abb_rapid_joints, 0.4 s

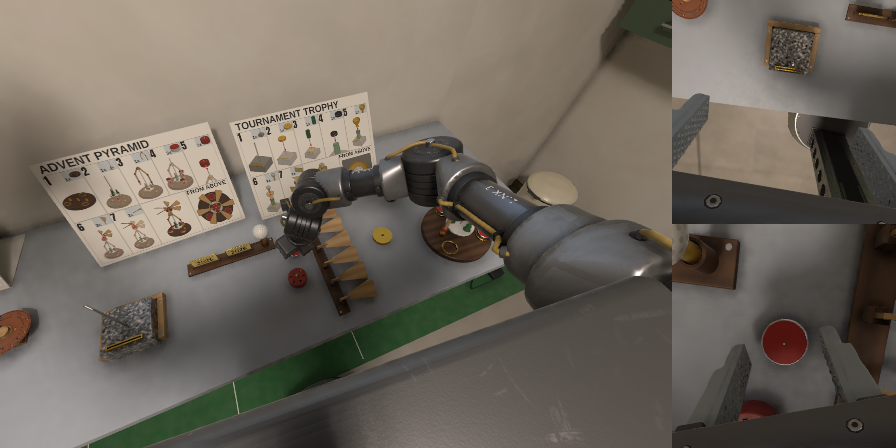R joints 67 10 -100 80 -56 -32 127, 548 -30 798, 30 14 -94, 42 -91 0, 54. L joints -27 140 32 102 -74 40 134, 471 423 1249, 0 0 -100, 0 -100 0, 110. Torso joints 806. Base. Head -17 54. Camera 119 -21 1492, 56 -17 -81, -30 -96 0
T_ROB_R: MoveAbsJ [67.5,9.7,-100.2,80.2,-55.7,-32.4,127.0], vmax, fine, tool0;
T_ROB_R: g_MoveTo 54.5;
T_ROB_L: MoveAbsJ [-27.0,139.6,32.4,101.8,-73.8,40.5,133.7], vmax, fine, tool0;
T_ROB_L: g_MoveTo 110.0;
Set_torso [806.1];
Set_base [0.0,0.0,0.0];
Set_head [-17.2,54.5];

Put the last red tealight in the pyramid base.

T_ROB_R: MoveAbsJ [66.2,8.9,-100.8,76.9,-53.1,-31.8,124.2], vmax, fine, tool0;
